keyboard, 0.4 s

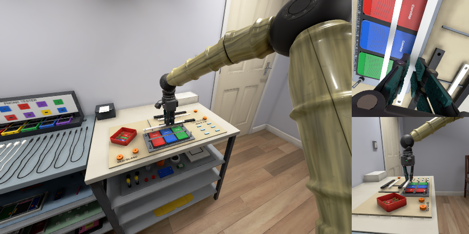R -38 399 642, -1 100 1, -41 -1 91, 14. Camera 474, 0 50 87, 100 0 0

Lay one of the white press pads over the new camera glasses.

> a1 f7 l1 x3
